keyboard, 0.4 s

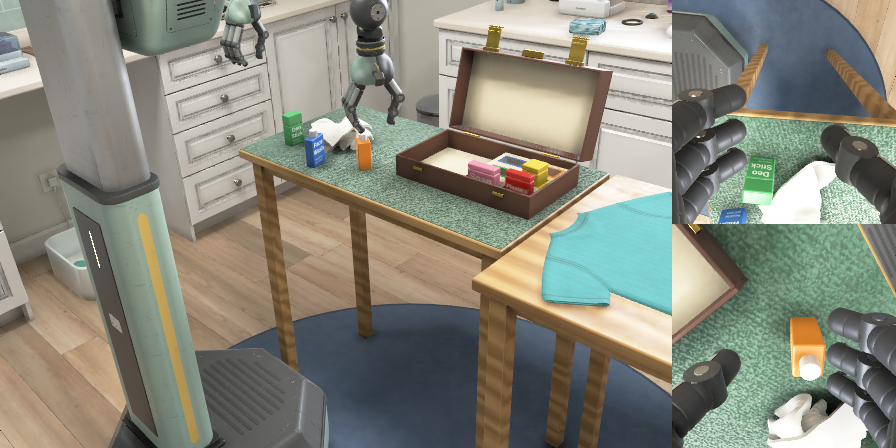R 43 535 1408, 0 100 0, -98 0 -20, 54, tips 0 -37 145, 23 35 147, 0 35 147, -23 35 147. L -261 471 1763, -1 100 -1, 72 1 70, 46, tips 0 33 145, 23 -31 147, 0 -32 147, -23 -31 147. Base. Camera 1462, -4 49 87, 100 8 0

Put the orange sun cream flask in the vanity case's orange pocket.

R> a23 w17 e3
